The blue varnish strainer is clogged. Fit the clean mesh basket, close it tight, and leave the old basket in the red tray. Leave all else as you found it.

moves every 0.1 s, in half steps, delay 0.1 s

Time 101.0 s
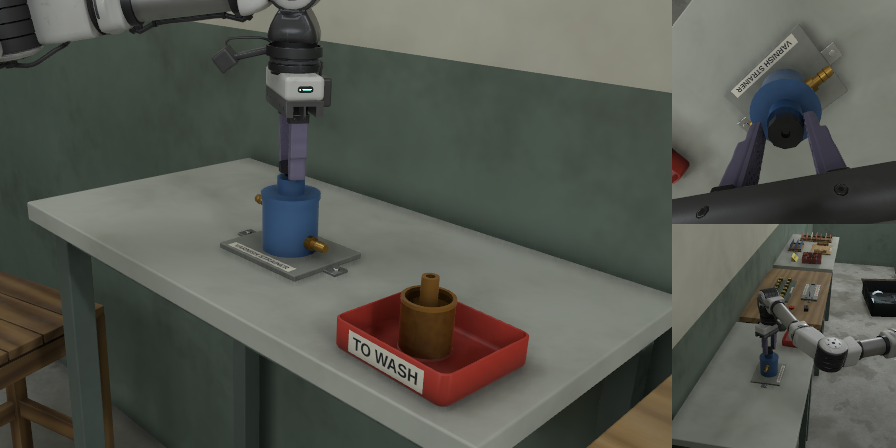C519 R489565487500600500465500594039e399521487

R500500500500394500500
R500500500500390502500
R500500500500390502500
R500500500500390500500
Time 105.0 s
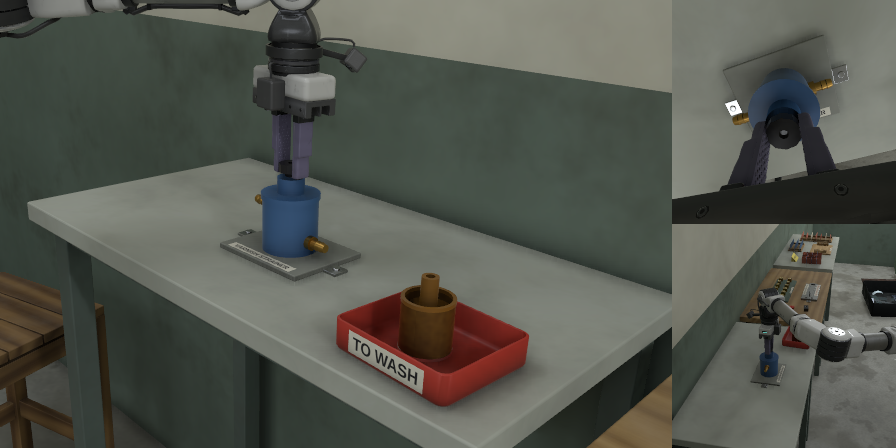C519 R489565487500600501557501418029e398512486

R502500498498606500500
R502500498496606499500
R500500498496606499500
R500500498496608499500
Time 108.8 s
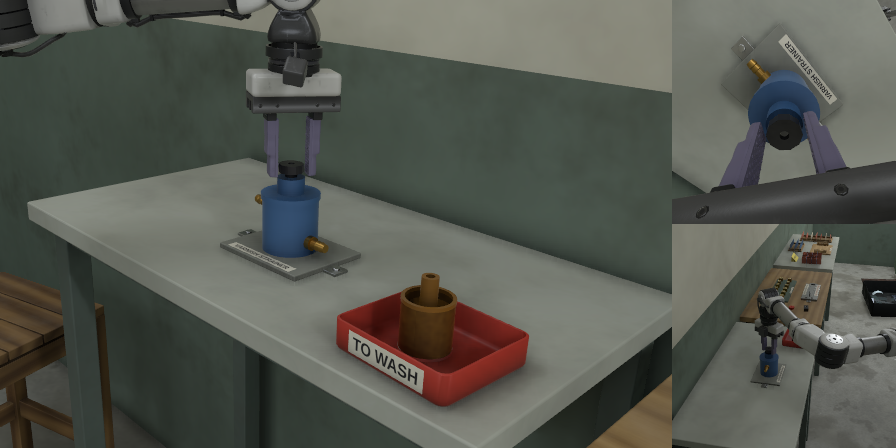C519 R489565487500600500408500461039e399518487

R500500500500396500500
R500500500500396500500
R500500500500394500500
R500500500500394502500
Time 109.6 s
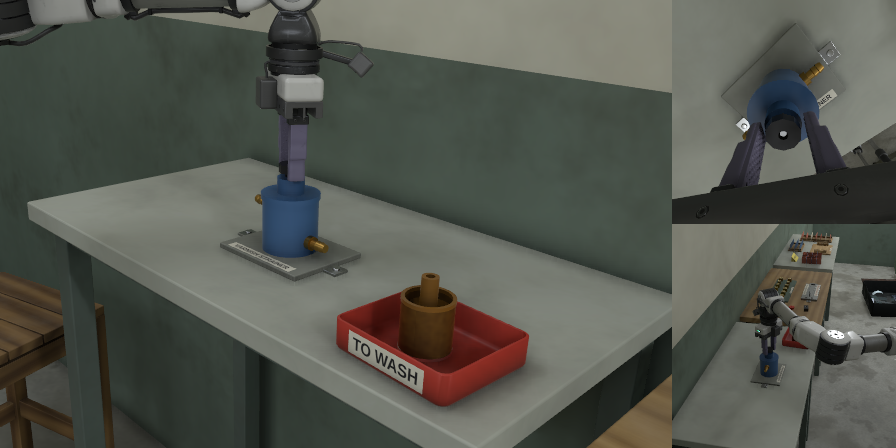C519 R489565487500600500538500408039e398515487

R500500500500394500500
R500500500500396500500
R500500500500396500500
R500500500502394502500
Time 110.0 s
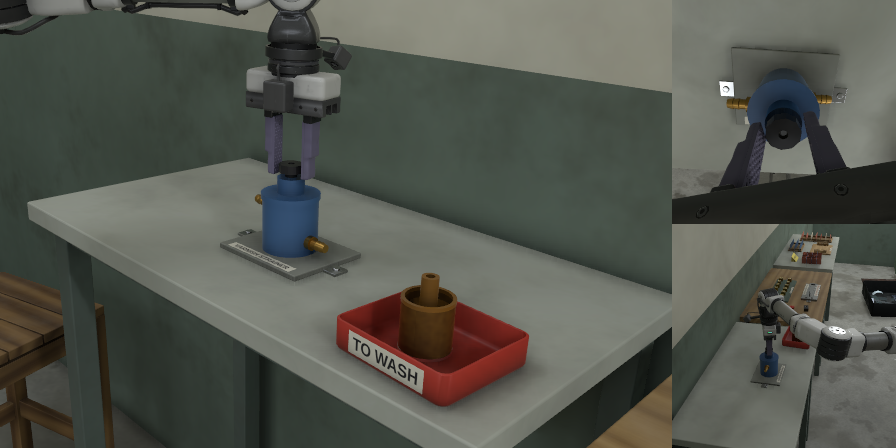C519 R489565487500600500592500462039e398511486

R500500500500402502500
R500500500500438500500e500498500
hold
R500500500
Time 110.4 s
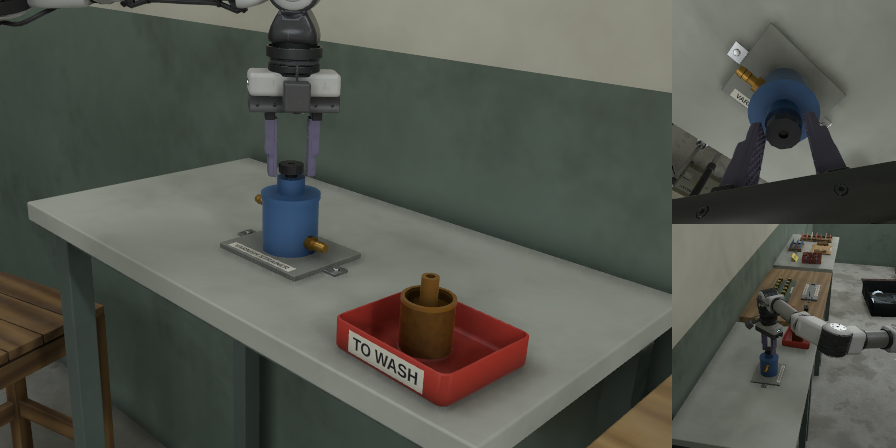C519 R489565487500600500598500518039e398509486

R500500500500500500461
hold
R500500500
hold
hold
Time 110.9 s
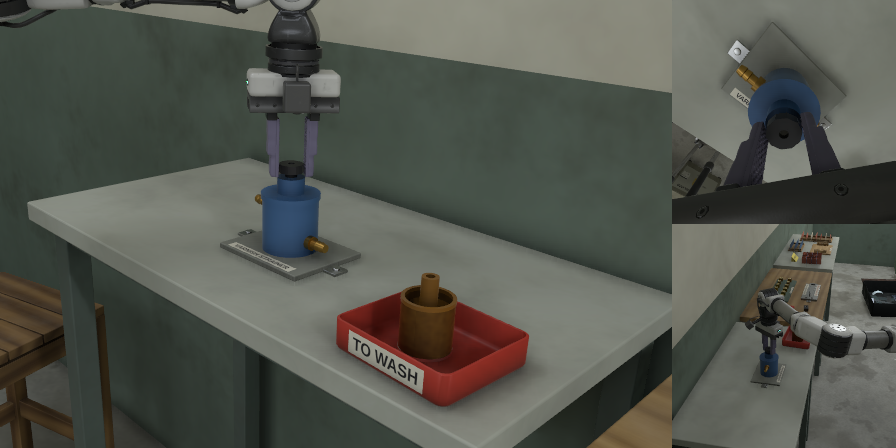C519 R489565487500600500598500518029e398509486

hold
R500500500500508500500
R500500500500546500500
R500500500500584500500
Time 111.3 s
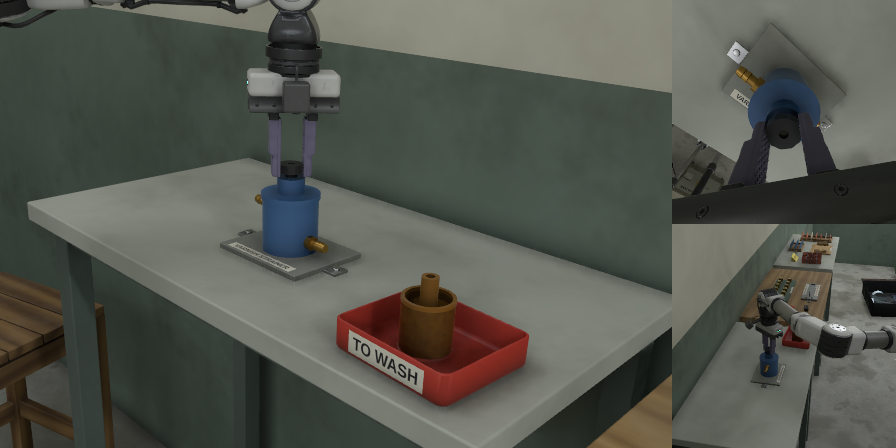C519 R489565487500600500599500512029e398509486

R500500500500604500500
R500500500498608500500
R502500500498608500500
R502500500498608498500
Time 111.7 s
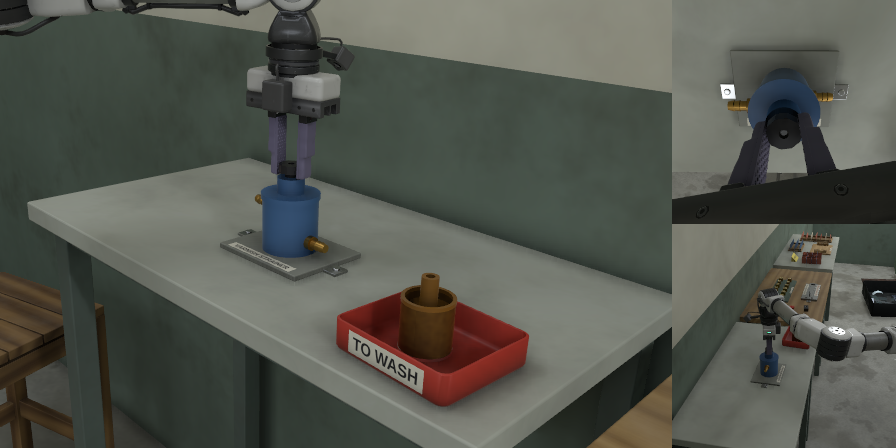C519 R489565487499600500580501440029e398512486

R502500500498608498500
R502500500498608500500
R502500500496608499500
R502500498496608499500
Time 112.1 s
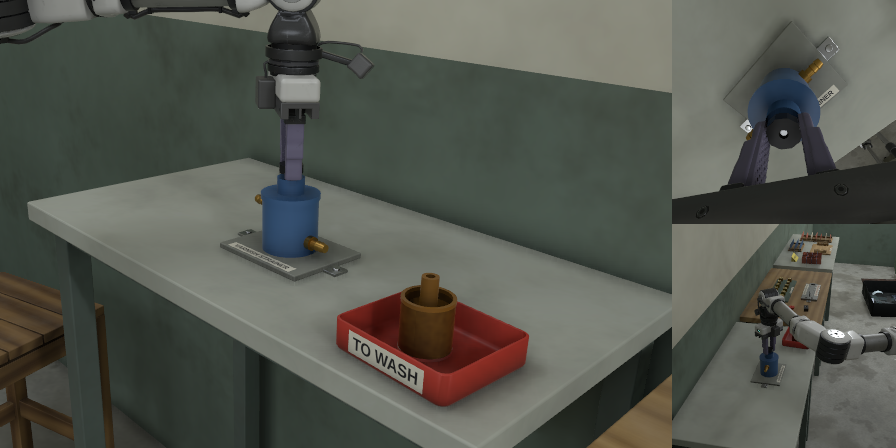C519 R489565487500600501512501401029e398514487

R502500498496608499500
R502500498496608499500
R502500498496608499500e502522502
R502500498496608499500
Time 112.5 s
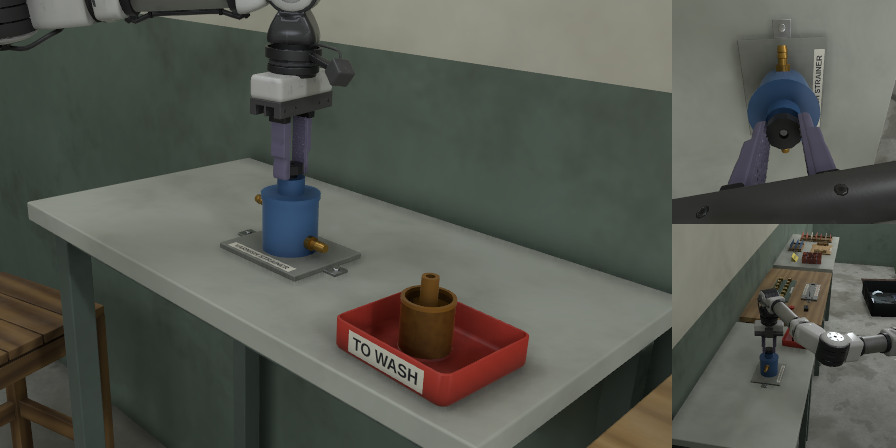C519 R489565487500600501437501423029e398516487

R502500498496608501500
R500500498496606501500
R500500498498592502500
R500500498498574502500
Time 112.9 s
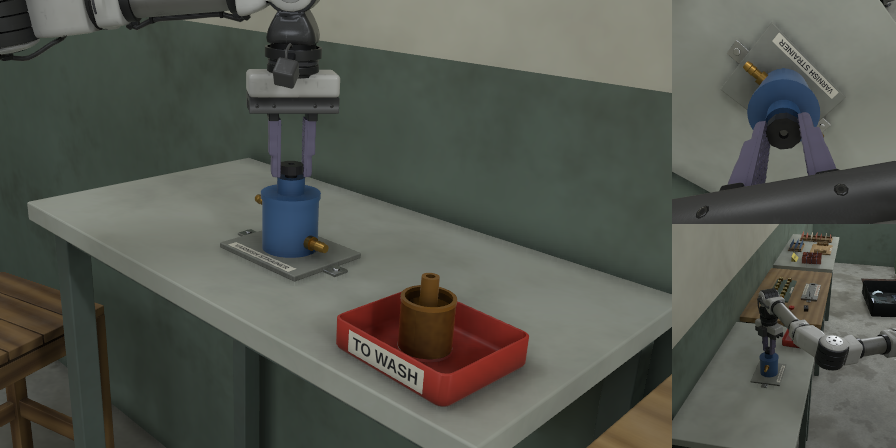C519 R489565487500600501401500490029e399519487

R500500498498558502500
R500500498498544502500
R500500498498528500500
hold
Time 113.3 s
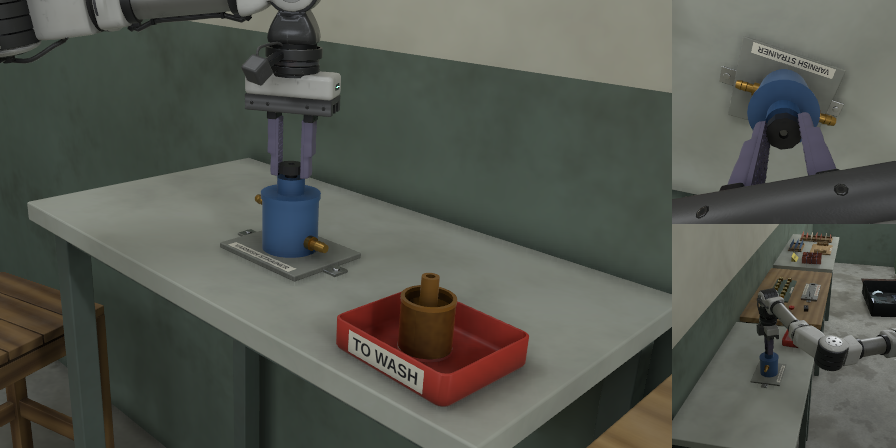C519 R489565487500600500404500526029e399520487

R500500498500506500500
hold
R500500498500504500517
hold
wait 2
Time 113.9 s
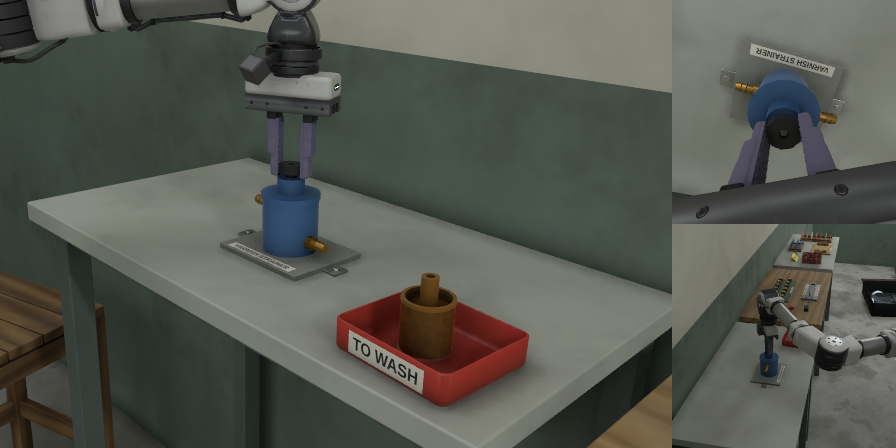C519 R489565487500600500404500529033e399520487

hold
hold
hold
R500492500
R500482500
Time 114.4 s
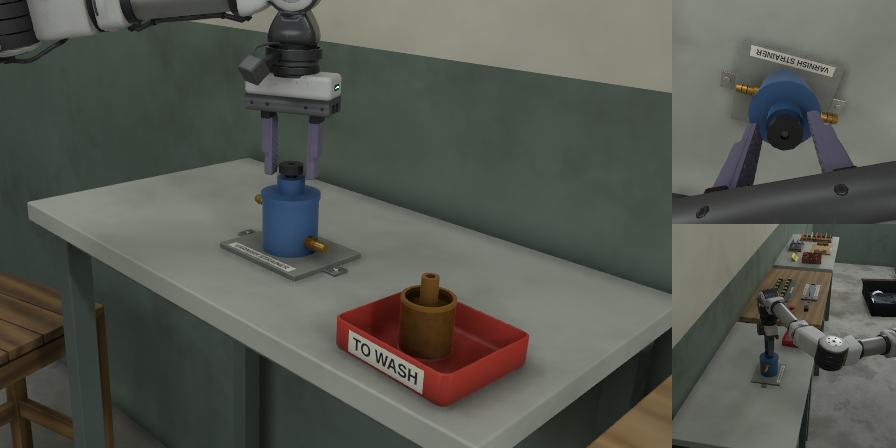C519 R489565487500600500405500530046e399520487

R500472500
R500464502502500498534
R502448502507500493500
R500436500513500484500
